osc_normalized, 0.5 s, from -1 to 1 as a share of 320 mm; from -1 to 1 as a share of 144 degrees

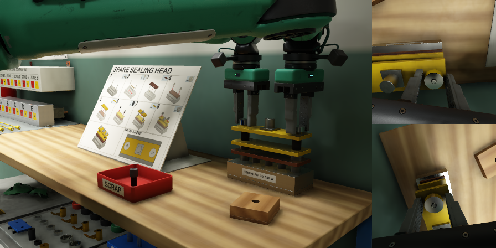R 739 -156 140, -1 0 -100, -99 -15 1, 38. L 709 -22 140, 1 1 -100, 3 100 1, 38. Base. Camera 131 -698 278, 51 84 -17, 85 -52 -1

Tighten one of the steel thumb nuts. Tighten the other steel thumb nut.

[0.000, 0.001, -0.001, 0.000, 0.001, -0.155, 1.00, 0.001, 0.001, -0.001, 0.001, 0.000, -0.156, 1.00, 0.000, 0.000, 0.000]
